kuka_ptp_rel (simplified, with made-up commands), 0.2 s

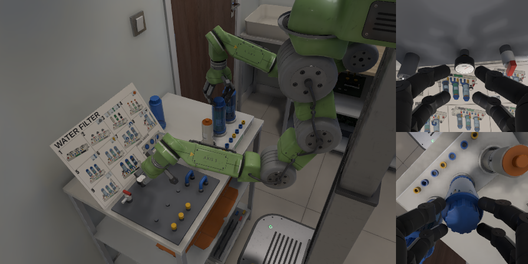R joints -16 -32 88 57 120 148 86, 432 -94 210, 0 0 -100, 64 77 0, 37, tips 18 -26 147, 18 27 146, -18 26 147, -18 -26 147. L joints 21 -19 32 92 44 -89 -95, 526 288 106, 56 -10 -82, 18 98 0, 28, tips 18 22 147, 18 -22 147, -18 -22 147, -18 22 147. Torso joints 818. Base. Camera -12 793 912, 40 -64 -66, -87 -49 -5

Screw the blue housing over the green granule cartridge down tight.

R: PTP_REL {A1 0.08, A2 -0.40, A3 0.84, A4 -1.38, A5 1.44, A6 -1.76, A7 -23.75}
R: GRIP(37.0)
L: PTP_REL {A1 0.01, A2 0.38, A3 -0.96, A4 0.13, A5 -0.17, A6 0.54, A7 -0.36}
L: GRIP(28.4)
SET_torso({t1 3.5})
